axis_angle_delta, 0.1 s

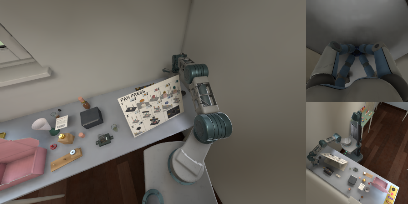R 706 -92 821, 0 0 -100, 28 -96 0, 23, tips 0 -21 157, 21 0 158, 0 21 157, -21 0 158. Base. Head -6 54. Camera 12 156 1554, 58 -6 -81, -10 -100 0

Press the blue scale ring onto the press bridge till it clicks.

position: 0.0 0.0 0.0; gripper: 1.9; thumb: 0.0 0.1 -0.1; index: -0.3 0.0 -0.2; middle: 0.0 -0.2 0.0; ring: 0.3 0.0 0.0
base: 0.0 0.0 0.0
